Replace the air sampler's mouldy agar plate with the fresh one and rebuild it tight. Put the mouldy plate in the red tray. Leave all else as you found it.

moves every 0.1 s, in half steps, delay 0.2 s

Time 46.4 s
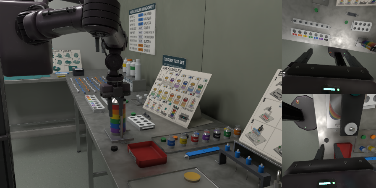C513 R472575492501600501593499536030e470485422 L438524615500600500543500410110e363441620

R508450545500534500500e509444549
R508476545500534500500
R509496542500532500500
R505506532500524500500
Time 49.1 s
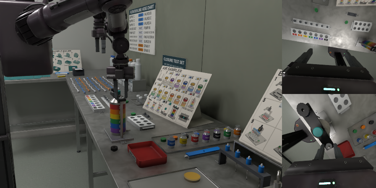C513 R476564509501600500600499491030e476470440 L438524615500600500543500410110e363441620

hold
hold
hold
hold
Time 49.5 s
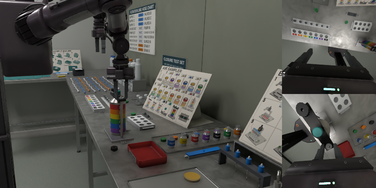C513 R476564509501600500600499491030e476470440 L438524615500600500543500410110e363441620

hold
hold
R499498498500500500469
hold
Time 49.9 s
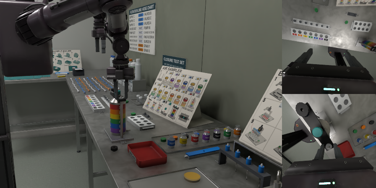C513 R476564509501600500600499491030e476470440 L438524615500600500543500410110e363441620

hold
hold
hold
hold
hold
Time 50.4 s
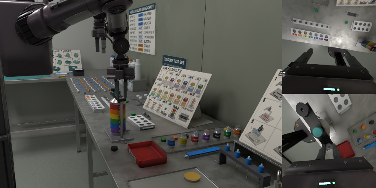C513 R476564509500600500600500491021e476470440 L438524615500600500543500410110e363441620

hold
R499480498
R496462495500502500500e489476493
R493464479500510500500e482470481
R492480462500520500500e481486467
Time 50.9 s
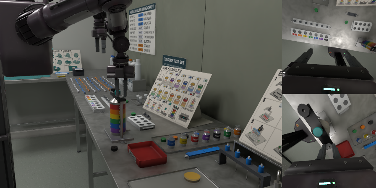C513 R476561509501600500600499491020e475470439 L438524615500600500543500410110e363441620

R492510447500526500500
R492542437500530500500
R492564437501532502500
R490574441500530500500
